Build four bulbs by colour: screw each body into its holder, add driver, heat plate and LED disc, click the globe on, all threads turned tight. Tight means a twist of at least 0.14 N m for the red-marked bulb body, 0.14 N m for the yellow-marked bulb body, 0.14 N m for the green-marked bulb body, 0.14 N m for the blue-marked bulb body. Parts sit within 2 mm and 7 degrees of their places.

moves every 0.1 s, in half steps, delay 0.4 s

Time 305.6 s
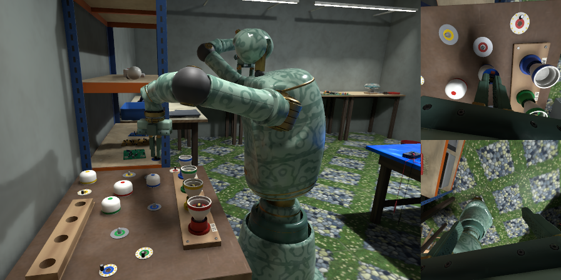C516 R551520639500600500565500576110e496482596 L462576472500600500600500503009e493507407

L543498508500466497500
L524500503502478499500
hold
hold
hold
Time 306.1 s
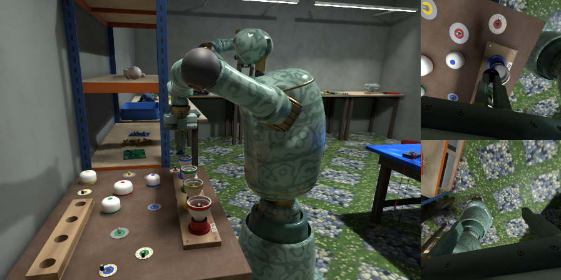C516 R551520639500600500565500576110e496482596 L479573474500600499594500533009e497498407

L501510502
L503522503
L501528502
L500526500
L500520500
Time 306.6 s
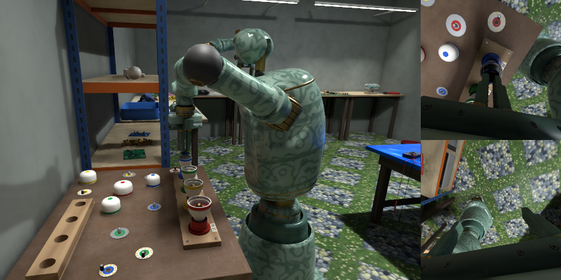C516 R551520639500600500565500576110e496482596 L481573475500600500592500539009e497499407

L500514500
L500508500
hold
hold
hold
